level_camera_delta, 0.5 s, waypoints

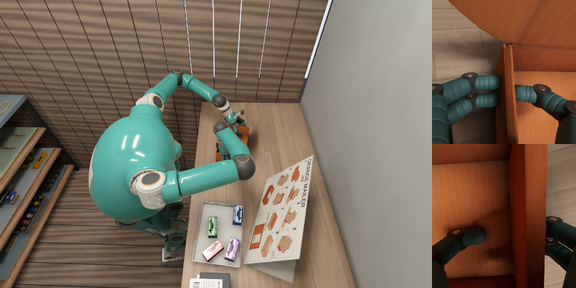R 59 1027 778, 18 98 -6, -23 -2 -97, 40, tips 0 -29 129, 12 29 131, -12 28 130. L 149 999 959, 58 76 -29, -29 -15 -95, 14, tips 0 18 126, 12 -13 126, -12 -14 127. Base. Camera 1030, -1 75 66, 100 1 0

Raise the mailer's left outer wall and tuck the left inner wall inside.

R499511500498500500510t500493505i500499500m500502502 L506516510513484480486t500493500i500507501m500508501 B500500500
